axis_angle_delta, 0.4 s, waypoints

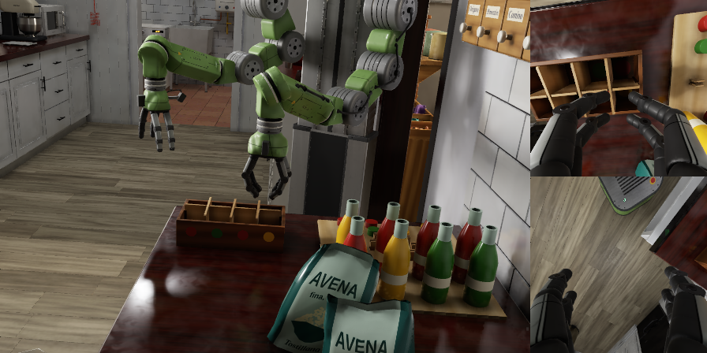R 418 -351 164, 0 0 -100, 49 87 0, 126, tips 18 -74 147, 18 74 147, -18 74 147, -18 -74 147. L 527 74 139, 0 0 -100, -32 95 0, 25, tips 19 21 146, 18 -20 146, -18 -20 147, -18 20 146. Base. Camera 1609 632 604, -84 -43 -33, -48 88 6

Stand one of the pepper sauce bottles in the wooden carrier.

right position: 0.0 0.0 0.0; rotation: -0.81 0.59 0.01 0.1; index: 0.0 0.0 0.0; middle: 0.0 0.0 0.0
left position: 1.1 7.4 2.7; rotation: 0.00 0.00 -1.00 26.2; gripper: 2.8; thumb: 0.0 0.1 0.0; index: 0.0 -0.2 0.0; middle: 0.0 -0.2 0.0; ring: 0.0 0.2 0.0
